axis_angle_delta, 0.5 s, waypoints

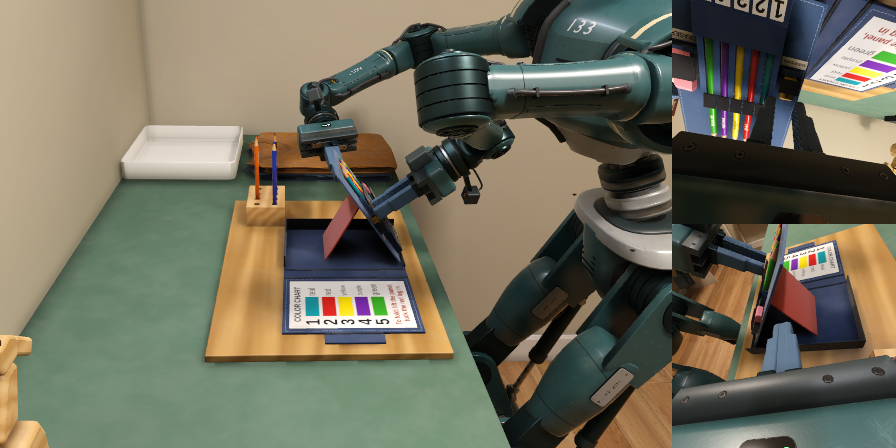R 455 -123 119, -19 87 -44, 98 17 -10, 0. L 396 36 120, 80 0 -60, 0 100 0, 21. Base. Camera 546 1025 545, -7 -91 -42, -100 6 3

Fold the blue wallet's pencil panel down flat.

right position: 0.0 0.0 0.0
left position: 1.4 1.4 1.2; rotation: 0.27 0.96 0.03 1.4
base: 0.0 0.0 0.0
